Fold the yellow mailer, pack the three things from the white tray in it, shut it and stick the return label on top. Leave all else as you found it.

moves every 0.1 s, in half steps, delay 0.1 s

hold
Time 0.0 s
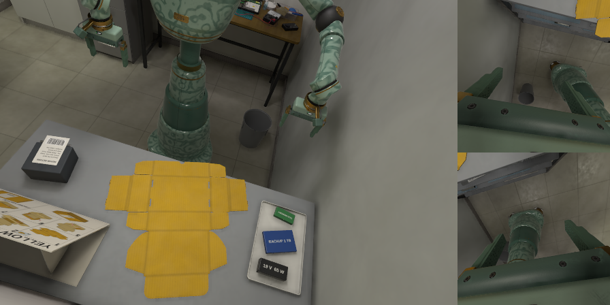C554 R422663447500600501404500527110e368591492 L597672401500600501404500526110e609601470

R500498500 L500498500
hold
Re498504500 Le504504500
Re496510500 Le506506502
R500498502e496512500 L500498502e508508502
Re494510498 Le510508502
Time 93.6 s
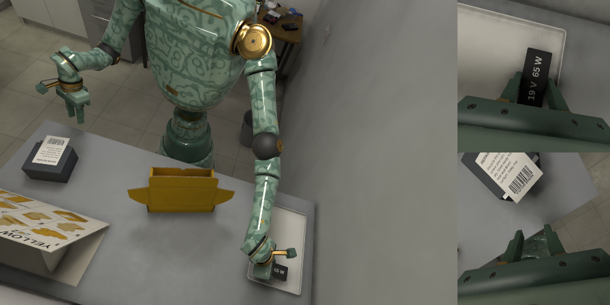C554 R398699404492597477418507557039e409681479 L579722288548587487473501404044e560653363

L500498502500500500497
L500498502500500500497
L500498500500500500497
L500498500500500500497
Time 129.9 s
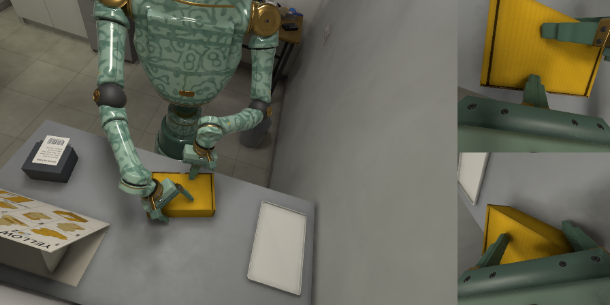C554 R498714332559580496432547444100e435659398 L505708360482593468403479493000e565676425

R496424500498502502497 L504458496
R488400506494500504500 L515442478502500498500
R472410519490498508491 L531446459
R443446533480494518500 L543458443504500496500
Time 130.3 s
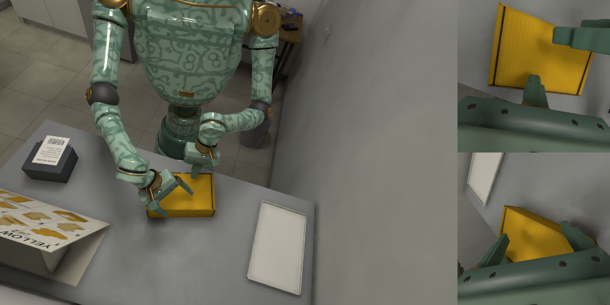C554 R496699332557582493430544443091e430659398 L507700357483594469402480493000e565674422

R415486548471492527493 L549470437
R399504558467490531500 L545474441502500498500
R397508562465490531494 L539478451502500498500
R399508562465490531500 L523486469502500498500
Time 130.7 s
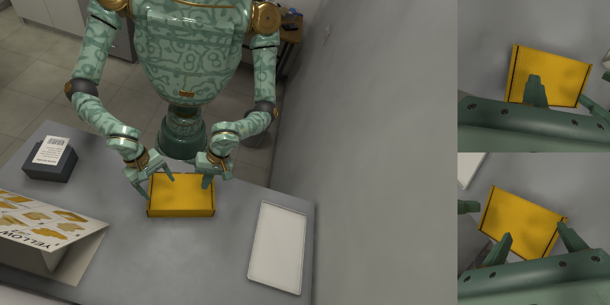C554 R479695342542588478428517433078e411663405 L517694344484595471402482493000e567667414

R401508560465490531493e410512572
R399506558467490531500e414504576
R397506558467490531493
R399506558465490533500
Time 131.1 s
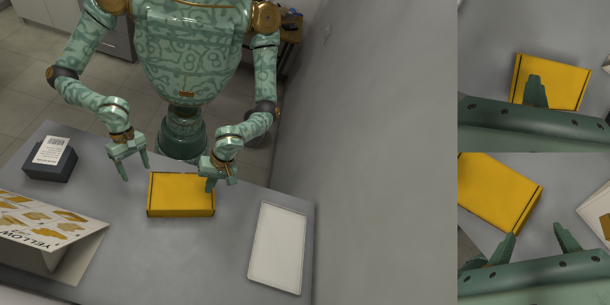C554 R460697353527587460432488428071e391665419 L519693341485595472402482493000e567665412

R399504558465490533493
R399502558465490533500
R401502558465490531494
R403502558465490531500
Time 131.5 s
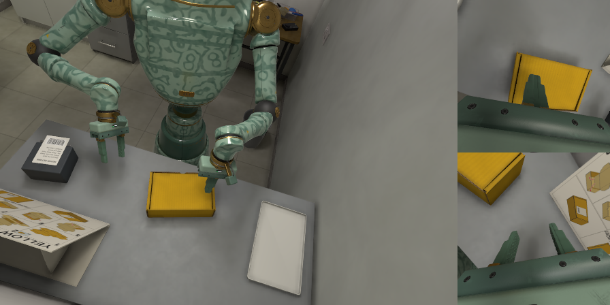C554 R439697365511579439444455431057e373659438 L519693341485595472402482493000e567665412

R403500558465490531493
R401498558465492533500
R403498558465492533493
R405498558465490531500
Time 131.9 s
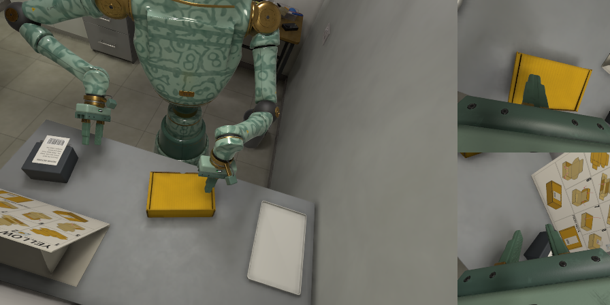C554 R416697379500559419464425445037e358640454 L518693341485595472402482493000e567665412

R405498558465490531493
R405498558465492531500
R409500556465492531496
R421512544467492527500
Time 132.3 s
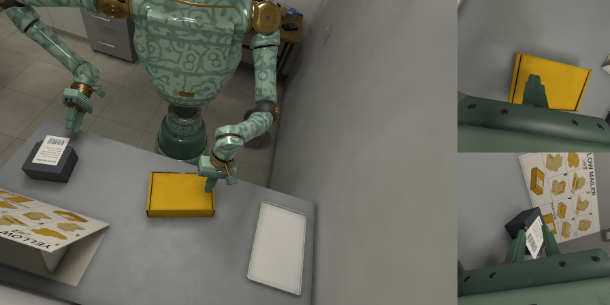C554 R396697391496537407486408464026e354622456 L519693341485595472402482493000e567665412

R435528525472494521500
R460544503484498512500
R484550486
R498534484
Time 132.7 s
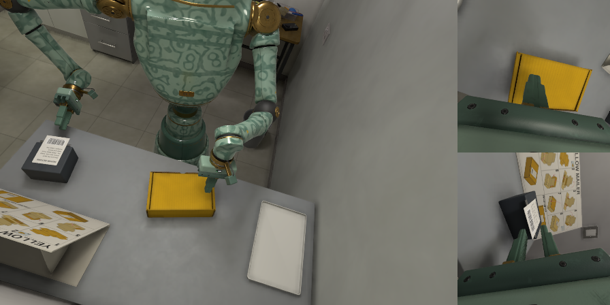C554 R385704395497522402499402478026e354627460 L518693341485595472402482493000e567665412

hold
hold
hold
hold
R500498484500500502497
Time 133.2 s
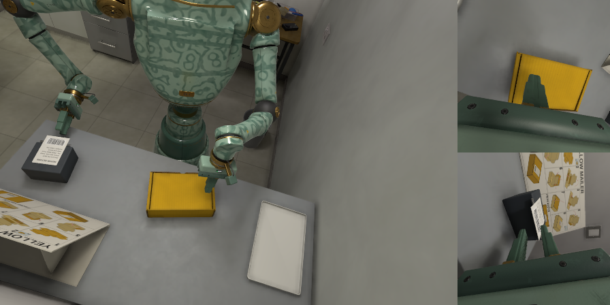C554 R385707394496522402499402478026e355632462 L519693341485595472402482493000e567665412

R499498470
R497500462500502500497
R497500466
R500498480
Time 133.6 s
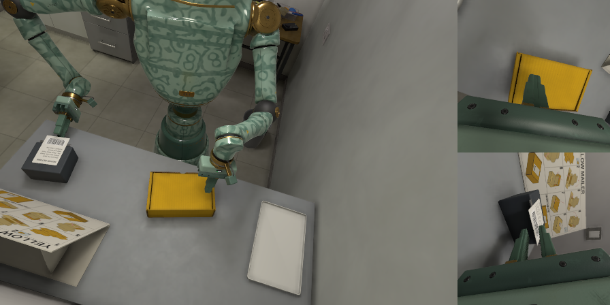C554 R385707388496521402500402479020e356633461 L519693341485595472402482493000e567665412

hold
R500500500
R500500500500500500497
hold
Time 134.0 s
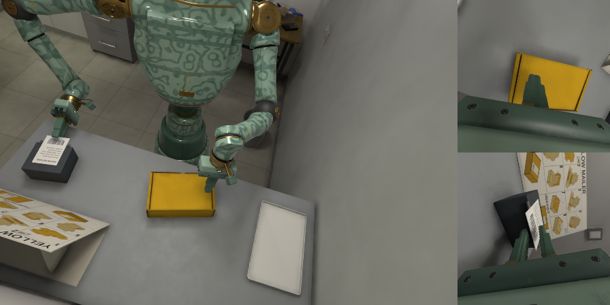C554 R384707386495521402499402479020e356633461 L518693341485595472402482493000e567665412

R500500500500500500497
hold
R500500502500500500497
hold
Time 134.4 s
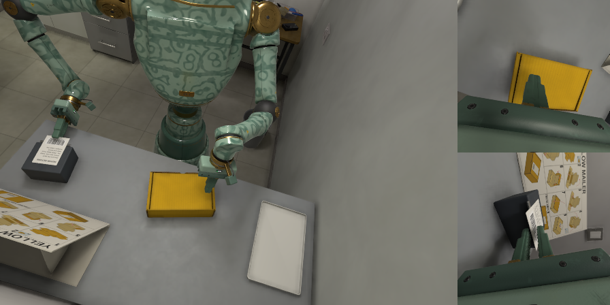C554 R384707386495521402499402479014e356634461 L518693341485595472402482493000e567665412

R502498502500500500497
R502498500
R500498500500500500497
hold
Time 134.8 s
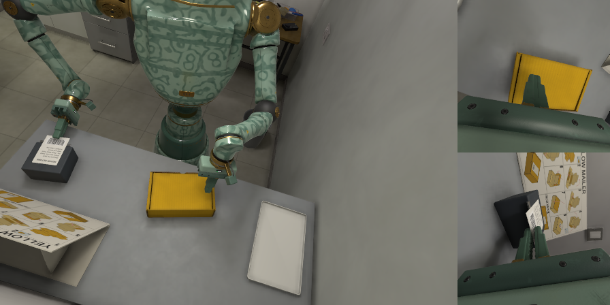C554 R385707386495521402499402479006e356634461 L518693341485595472402482493000e567665412

hold
hold
R500492504
R500474508
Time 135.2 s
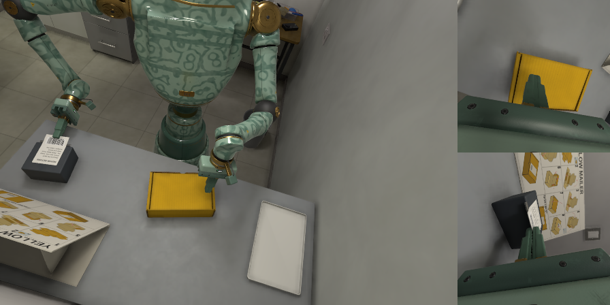C554 R385706386495520402499402480000e356634461 L519693342485595472402482493000e567665412

R500454512
R506444516
R524442507
R546450497
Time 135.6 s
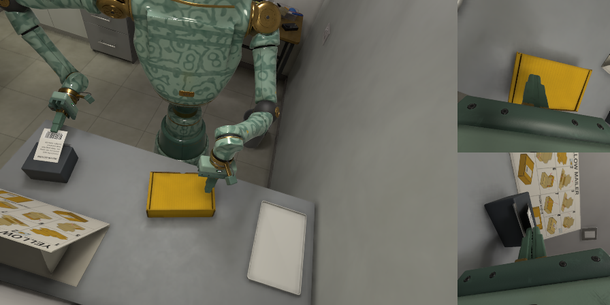C554 R385700387495522402499402478000e354624457 L518693341485595472402482493000e567665412

R574468484498498500500
R595488474498496500500
R605498470e521596526
R607500470500496500500e530602515
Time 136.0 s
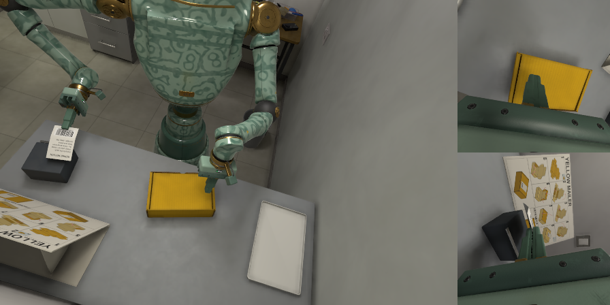C554 R399691385496521402500402479000e354628458 L519693341485595472402482493000e567665412

R609498468500494500500e540604505
R611500467500494500500e550604499
R609500468500494500500
R609500468
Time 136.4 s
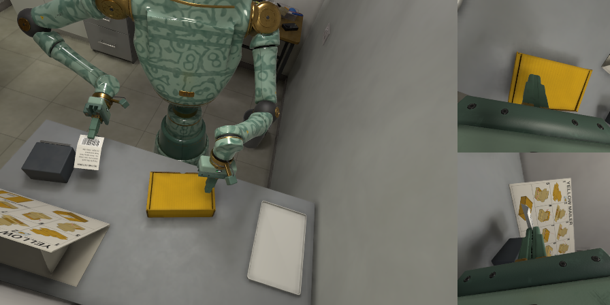C554 R422691378498521402500402479000e363650460 L518693341485595472402482493000e567665412

R609502470500494498500
R609500470
R609500468500496500500e585574460
R609500468500494500500
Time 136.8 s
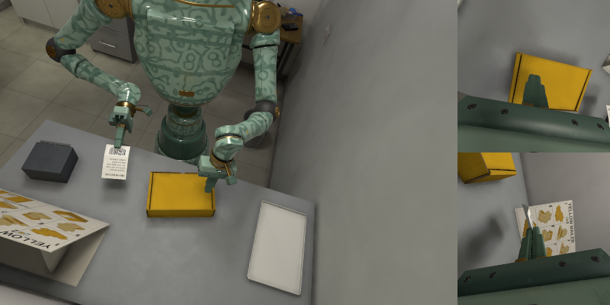C554 R444691372501521402500402479000e379670456 L519693341485595472402482493000e567665412

R609500468
R609500470500496500500 L500498500
R609500470500496500500
R607500470500494500500e593524456
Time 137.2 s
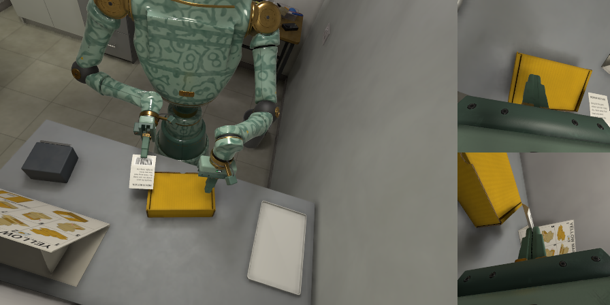C554 R467691365504521402501402479000e399682448 L518693341485595472402482493000e567665412

R607502470e593516454
R599500472500496500500
R566500483
hold
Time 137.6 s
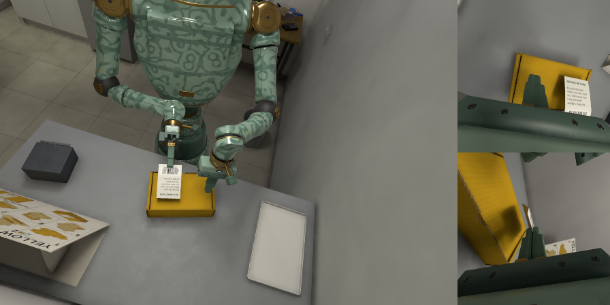C554 R489692358506521402502402479000e419686439 L519693341485595472402482493000e567665412

hold
R498500500
R500502500 L494502500
R502514500 L460508493
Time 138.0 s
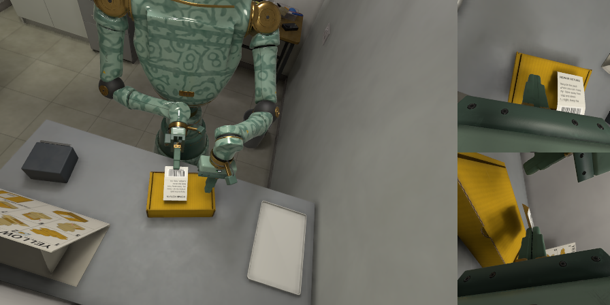C554 R492692358507521402502402479000e422686438 L518693341485595472402482493000e567665412

R500526502 L422516488
R498532502 L398520484
R498532502 L396524482
R500532502 L416532486498502500500
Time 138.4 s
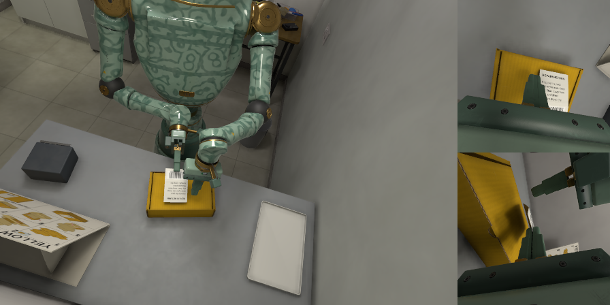C554 R492696358507521402502402479000e422686439 L505696339485595472402483493000e557664408

R500534502 L440538491
R500534502 L468538497
R500530502 L488534498
R500518502 L500530500
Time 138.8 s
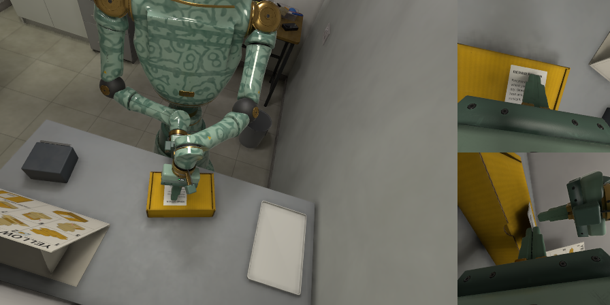C554 R492703358507521402502402479000e422687440 L491703337485595472402483493000e546662407

R500506502500500500508 L502524500
R500496502
R500494502502500500509 L502510500
R500492502
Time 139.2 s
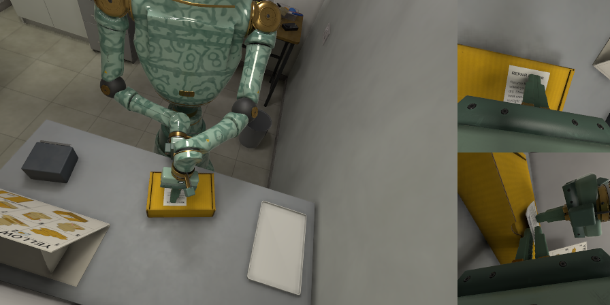C554 R492705358507521402502402479006e422687440 L491707337485595472402482494000e546662407

R500492504
R498496512
R499498526
R499498534e488502516
